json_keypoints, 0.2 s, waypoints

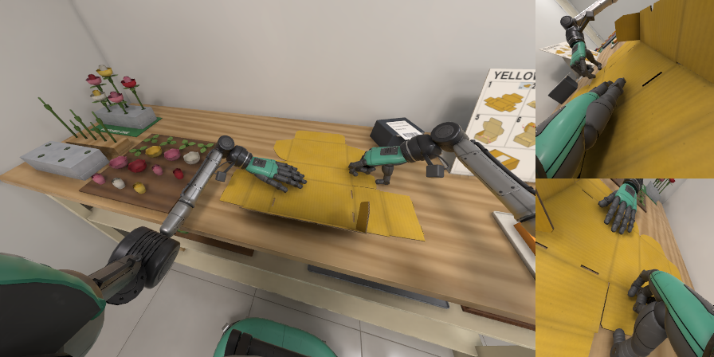R 604 -174 842, 6 6 -100, 22 97 7, 35, tips 14 11 109, 16 79 109, 6 44 74, -10 40 66, -21 39 60. L 535 110 799, 3 -30 -95, -3 95 -31, 29, tips 56 -104 74, 28 -143 98, 5 -153 102, -17 -145 98, -40 -123 85. Base. Camera 145 20 1275, 66 19 -72, 24 -97 -4
{"right": {"points": [596.2, -181.3, 961.3, 597.5, -201.2, 839.8, 609.8, -147.5, 843.7], "thumb": [14.4, 11.3, 109.5], "index": [15.7, 79.2, 108.8], "middle": [5.8, 43.8, 74.1], "ring": [-9.8, 40.1, 66.2], "little": [-21.3, 38.9, 59.9]}, "left": {"points": [530.9, 146.4, 912.8, 534.3, 133.2, 791.1, 535.7, 86.6, 806.0], "thumb": [56.0, -103.8, 74.4], "index": [27.7, -142.7, 97.6], "middle": [4.7, -153.0, 102.2], "ring": [-17.5, -144.8, 97.9], "little": [-40.3, -123.1, 85.1]}, "base": [0.0, 0.0, 0.000]}

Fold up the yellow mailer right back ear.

{"right": {"points": [597.5, -174.1, 972.0, 600.0, -185.9, 850.9, 608.8, -146.8, 853.9], "thumb": [16.9, 16.8, 108.0], "index": [15.5, 79.1, 108.7], "middle": [5.8, 43.0, 74.1], "ring": [-9.9, 40.5, 66.5], "little": [-20.6, 39.0, 60.0]}, "left": {"points": [529.1, 138.7, 897.7, 530.4, 129.4, 776.8, 530.7, 95.9, 784.3], "thumb": [55.1, -103.1, 75.2], "index": [29.7, -135.2, 105.5], "middle": [11.5, -125.4, 123.4], "ring": [-17.4, -144.5, 98.6], "little": [-40.4, -123.0, 85.2]}, "base": [0.2, 0.1, 0.000]}
